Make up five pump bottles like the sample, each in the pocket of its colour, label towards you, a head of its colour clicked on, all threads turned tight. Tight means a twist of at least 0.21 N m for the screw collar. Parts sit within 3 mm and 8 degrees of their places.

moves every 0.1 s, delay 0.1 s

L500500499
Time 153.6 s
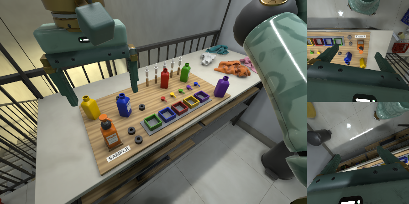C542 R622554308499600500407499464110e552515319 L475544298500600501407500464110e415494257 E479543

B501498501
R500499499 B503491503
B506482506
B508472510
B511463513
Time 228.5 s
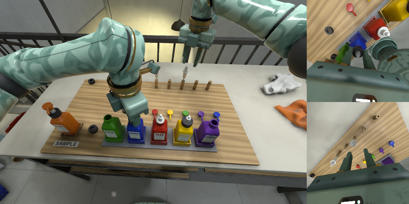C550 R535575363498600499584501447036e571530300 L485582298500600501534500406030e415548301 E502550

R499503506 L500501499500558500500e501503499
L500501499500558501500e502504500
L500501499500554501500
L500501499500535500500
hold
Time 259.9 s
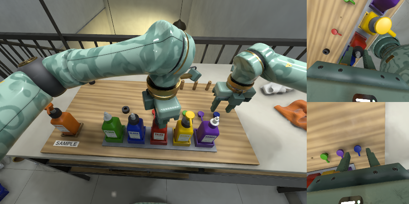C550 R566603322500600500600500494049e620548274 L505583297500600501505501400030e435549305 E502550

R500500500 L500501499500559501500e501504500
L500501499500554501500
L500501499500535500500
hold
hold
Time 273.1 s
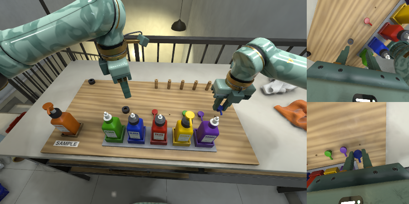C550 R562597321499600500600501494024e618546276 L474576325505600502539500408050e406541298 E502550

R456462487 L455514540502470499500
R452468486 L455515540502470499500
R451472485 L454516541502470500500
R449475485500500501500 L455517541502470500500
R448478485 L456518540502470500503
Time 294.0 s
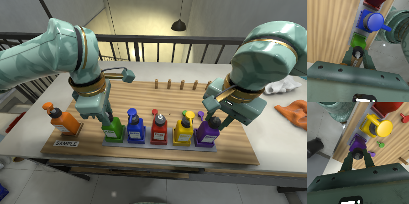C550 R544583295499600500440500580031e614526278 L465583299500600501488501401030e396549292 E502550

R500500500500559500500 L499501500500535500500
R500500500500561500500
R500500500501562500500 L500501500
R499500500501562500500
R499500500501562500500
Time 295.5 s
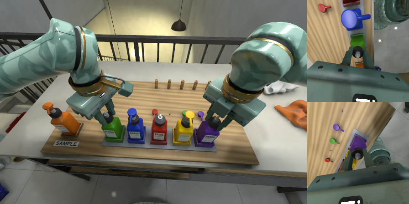C550 R544583295500600500552500415031e613544281 L465583299500600501458500409030e396552292 E502550

R500500499500562500500
R500500500500561500500
R500500500500558500500
R500500500500537500500
R499500500500514500500
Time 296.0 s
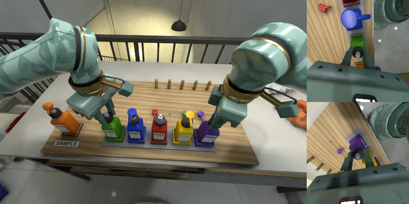C550 R545583295500600500450500413031e611552282 L465583299500600500458500409030e396552292 E502550

hold
hold
R500499499500500501513 L500501500501500500514
hold
hold
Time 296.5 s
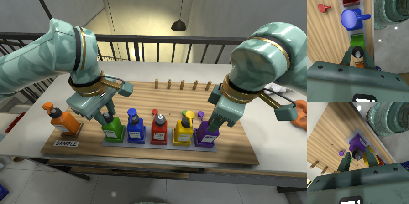C550 R544583295499600500446500416044e611553282 L465583299500600501458501409044e396552292 E502550

R500500500 L500499499
R500500500500496500500 L500499499500495500500
R500500500500475499500 L500499499500475500500
R500500500500453499500 L500499500500452500500
R500499499500441500500 L501499499500441499500
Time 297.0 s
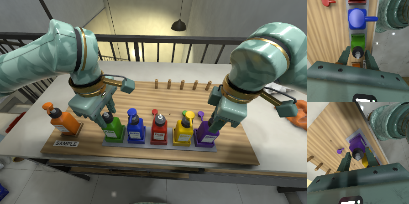C550 R544583295500600500477500403044e612550282 L465583299500600501491501400044e395548291 E502550

R500499499500439500500 L501500499500439499500
R500499499500439500500 L500500500500438500500
R500500499500440500500 L499499500500438500500
R500500500500439500500 L500499499500438499500e497482497
R500499500500439500500e503490498 L500499499500439499500
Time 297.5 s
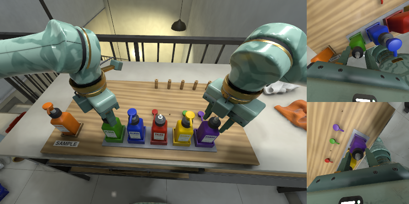C550 R544583295500600500569500428044e613543281 L465583299500600501580500440044e393538291 E502550

R500499500500439500500 L500499500500439500500
R500500499500439500500 L500499500500438500500
R501500499500439500500 L500499499500438500500
R501499499500440500500 L500499499500439500500
R500499500500440500500 L500499500500439500500
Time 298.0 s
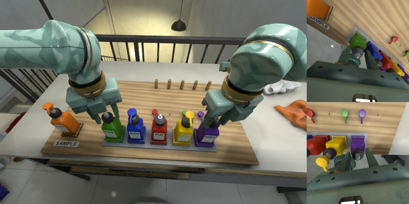C550 R544583295500600500595500531044e614537280 L465583299500600501589499546044e393529289 E502550

R500499500500439500500 L500499500500439500500
R500499500500439500500 L500499499500438500500
R500500499500439500500 L500499499500438500500
R500500499500439499500 L500500499500438499500
R500499500500443499500 L500500500500443499500
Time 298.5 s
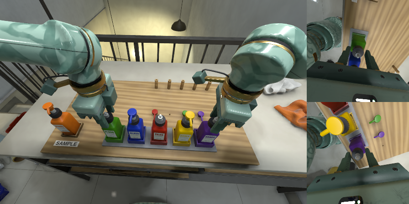C550 R544583295499600500515500599044e615531279 L465583299500600501497499600044e394518287 E502550

R500499500499464500500 L500499500499464500500
R500499499499486500479 L500499499499486500478
R500500499500498500500
hold
hold
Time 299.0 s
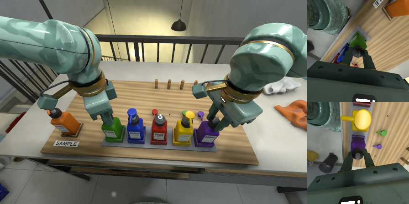C550 R544583295500600500472500596031e614528279 L465583299501600501454500589030e395513286 E502550

L500500500
R500500500
R500500500500504500500 L500500500500504500500
R500500500500525500500 L500500499501525500500
R500500500501547500500 L500500499501548500500
R500500500501558500500 L500500500500559500500
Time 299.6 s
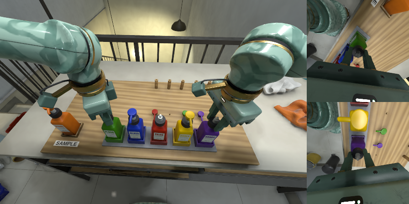C550 R544583295500600500486500599031e614529279 L465583299501600501468500595030e394515286 E502550

R500500500501561500500 L500500500500561500500
R500500500501561500500 L500500500501562500500
R500500500501561500500 L500500500501562500500
R500500500501561500500 L500500500501561500500
R500500500501561500500 L500500501501562500500
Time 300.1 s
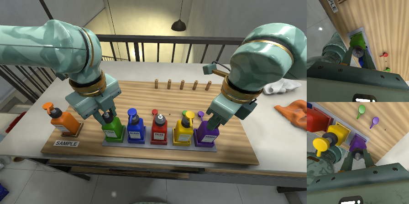C550 R544583295500600499587501549031e614536280 L465583299500600500577500563030e393527289 E502550

R500500500501561500500 L501500501501562499500
R500500500501561500500 L501500500501562499500
R500500500500561500500 L500500500500562499500
R500500500500561500500 L500500499500562499500
R500500500500561500500 L501501499500561500500
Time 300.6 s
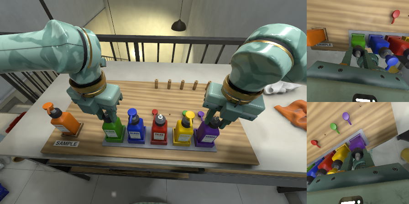C550 R544583295499600500588501453031e614542280 L465583299500600501595500468030e393535290 E502550

R500500499500560500500 L501501499500561500500e504524503
R500500499500561500500 L501501500500562499500
R500500500500561500500 L501501500500562499500
R500500500500561500500 L501501499500562500500
R500500499500558500500 L501501499500558500500
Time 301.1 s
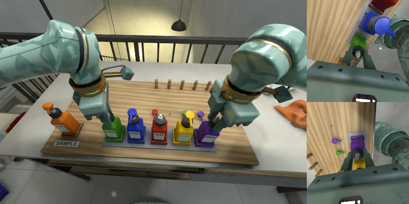C550 R545584295499600500499500400032e612549281 L465583299500600501512501401030e395546291 E502550

R500500499500537500490 L500501499500537500500
R500500499500515500500
R500500499500504500500 L500500499500502500500
hold
hold
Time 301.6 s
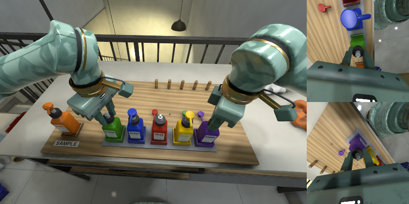C550 R544584295499600500447500415031e611553281 L465583299500600501458501409030e396551291 E502550

hold
R500500500500502500517 L500500499500500500513
hold
hold
R500499499
L500500500500496500500
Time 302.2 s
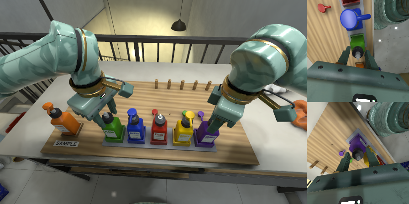C550 R544584295500600500446500416048e611553281 L465583299500600501458501409043e396551291 E502550

R500498499 L500500500500476500500
R500497500500498500500 L500500500500454500500e496487499
R500492500500490500500 L500499499500443500500
R500486500500480500500 L500499499500442500500
R500478499500467500500 L500499500500442500500
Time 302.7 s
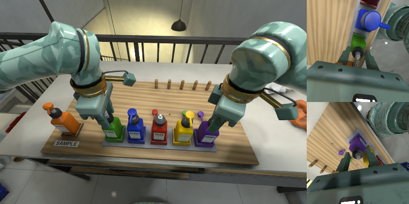C550 R544582295499600500451500413048e611552282 L465584299500600500511500401043e395546291 E502550

R500472501500458500500 L500499500501441499500
R502473512500453500500 L500499499501441499500
R505481525500453499500 L500499499500441500500
R507503535500453500500 L500500500499442500500
R508524538500452500500 L501499500500442500500e500485499
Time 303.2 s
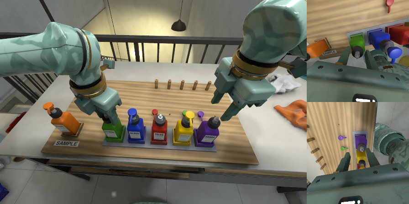C550 R546570302500600500530500405048e612537282 L465584299500600501596500472043e393533290 E502550

R508538536500452500500 L500499500500441500500
R507544532501452500500 L500499499500441500500
R505548527501452500500 L500499499500441500500
R504548522501454500500 L500499499500442500500
R503542514501462500500 L500499500500442500500
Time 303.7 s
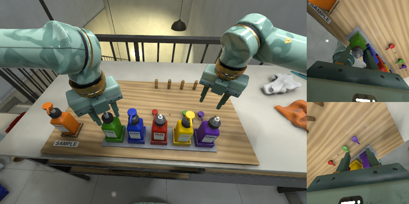C550 R549591319500600499592500461048e610542283 L465583299500600501570499571043e393524288 E502550

R502533507501472500500 L500500500500445500500
R500518502501485500500 L500499499500465500500
R500506500 L500499499500487500479
hold
R500500499500500500500
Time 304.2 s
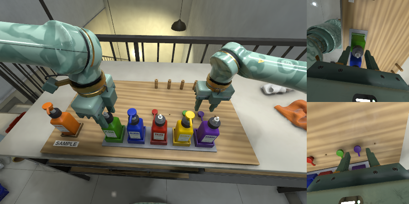C550 R550602323500600500600500494048e610545284 L465583299500600501515499599032e394519287 E502550

hold
hold
hold
L500500499500504500500
L500500499500524500500
L500500499500545500500
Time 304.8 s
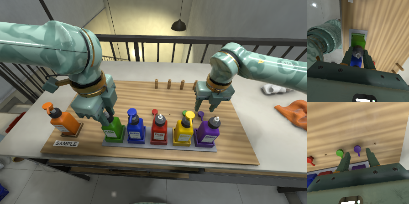C550 R550603322500600500600500495048e610545283 L465583299500600501521499598030e394519287 E502550

L500500500500556500500
L500500500500559500500
L500500500500559500500
L500501500500559500500
L500501500501559500500
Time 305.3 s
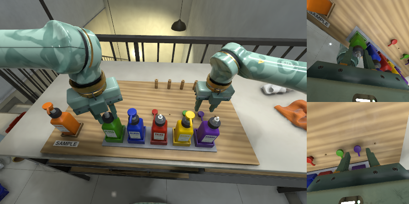C550 R550603322500600500600500495048e610545284 L465583299500600500594500533030e393528289 E502550

L500501500501559500500
L500501500500559500500
L500501500500559500500
L500501500501558500500
L500501500501558500500
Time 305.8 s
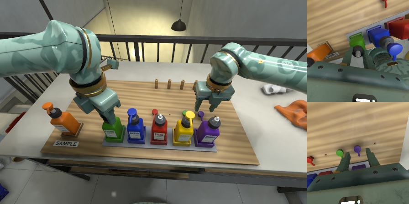C550 R550603322500600500600500494048e610545284 L465583299500600500567500426030e393540291 E502550

L500501500500559500500
L500501500500559500500e505524501
L500501500501559500500
L501501499501556500500
L500500499500537500500
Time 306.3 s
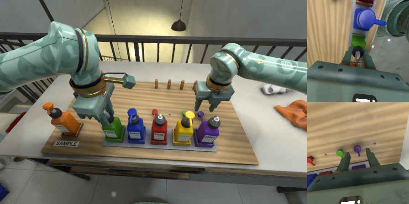C550 R550603323500600500600500494048e610546284 L465584299500600501480501402031e395549291 E502550

hold
L500500500500503500490
hold
hold
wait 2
R499512500
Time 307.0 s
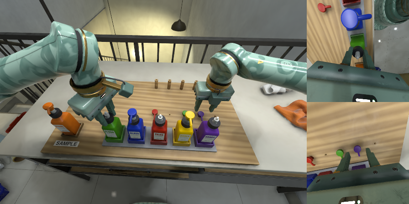C550 R550603323500600500600500494048e610546284 L465584299500600500459501409030e396552291 E502550

R499523500500500501490 L500500499500501500517
R499523500
R500515500
R500507499 L500498499
R500502499501500500474 L500497500501499500500
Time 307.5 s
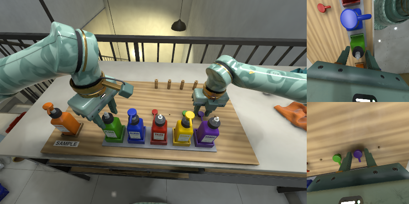C550 R549612323499600500600501494038e610550283 L465584299500600500458500409047e396552291 E502550

L500492500501492500500
R500500500500500500500 L500486499500483500500
L500477499500473500500
R500499500 L502471501500466500500
R500493499 L512466508500463500500
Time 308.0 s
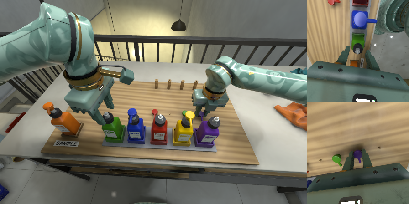C550 R549612323499600500600501494024e610551283 L465575299500600501493501400047e395540292 E502550

R500484499 L525467517499462500500
R500471498 L538482526500462500500
R499461494 L545501531500462500500
R497452487 L545518531500462499500
R496446480 L543528530501462499500
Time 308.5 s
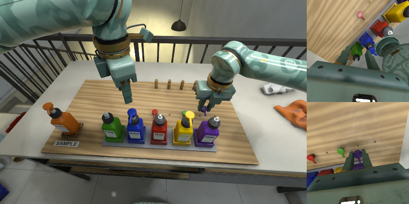C550 R549599321499600501600501494024e610545283 L481568311499600500553500415047e409527298 E502550

R495445473 L538538526501463500500
R494448468 L534545523501463500500
R493452462 L526552518501462499500
R492457459 L519554513501463499500
R493470463 L511548507501470499500
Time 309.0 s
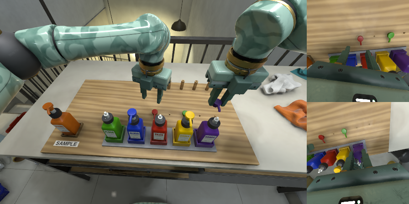C550 R546572305499600501600501495024e613531281 L499590324500600500595500469047e428535304 E502550

R494483470 L506537503501478499500
R497493483 L502521500501488500500
L501508499
hold
hold
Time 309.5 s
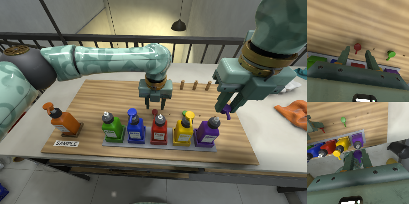C550 R544565295499600500600501495024e613527280 L501603325500600501600500496047e431543305 E502550

hold
hold
hold
L499499499
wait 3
R500509499500501500500
